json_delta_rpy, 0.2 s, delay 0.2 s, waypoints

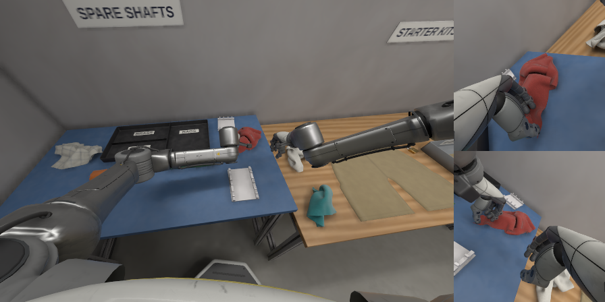R 622 -183 93, 0 0 -100, 98 21 0, 26, tips 15 30 134, 25 72 135, 7 72 135, -12 72 132. L 688 11 18, 3 -1 -100, -100 8 -3, 29, tips 13 -19 134, 25 -65 135, 7 -63 135, -11 -63 131. Base. Head 5 48. Camera 133 5 629, 66 6 -75, 9 -100 0

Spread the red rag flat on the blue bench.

{"right": {"position": {"x": 1.0, "y": 0.1, "z": -0.6}, "grip": 0.26, "thumb": {"thumb_x": 0.3, "thumb_y": -0.5, "thumb_z": 0.1}, "index": {"index_x": 0.1, "index_y": 0.3, "index_z": -0.1}, "middle": {"middle_x": -0.1, "middle_y": 0.0, "middle_z": 0.1}, "ring": {"ring_x": 0.0, "ring_y": 0.1, "ring_z": 0.0}}, "left": {"position": {"x": 7.7, "y": 0.2, "z": -4.0}, "rotation": {"roll": -0.2, "pitch": -0.3, "yaw": 0.0}, "grip": 0.08, "thumb": {"thumb_x": 0.4, "thumb_y": -4.2, "thumb_z": -0.3}, "index": {"index_x": 0.0, "index_y": 8.0, "index_z": 0.1}, "middle": {"middle_x": -0.1, "middle_y": 7.8, "middle_z": 1.3}, "ring": {"ring_x": 0.0, "ring_y": 8.2, "ring_z": 0.1}}, "base": {"forward": 0.6, "left": 0.0, "turn_left": 0.0}}
